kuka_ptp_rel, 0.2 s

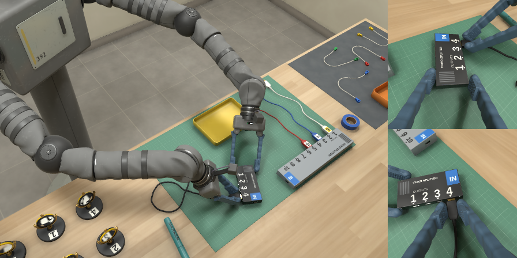R joints 68 10 -68 50 -131 60 -19, 789 -10 24, 48 38 -79, 62 -78 -1, 18. L joints 73 25 -87 46 -65 52 -79, 767 105 23, 34 -69 -63, -88 -47 3, 62. Camera 958 -537 1013, -32 54 -78, 84 54 2

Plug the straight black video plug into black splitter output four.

R: PTP_REL {A1 -0.10, A2 0.23, A3 0.11, A4 0.03, A5 0.57, A6 -0.05, A7 -0.98}
R: GRIP(0.0)
L: PTP_REL {A1 -0.01, A2 0.43, A3 -0.10, A4 0.85, A5 -0.16, A6 -1.15, A7 1.50}
L: GRIP(76.0)
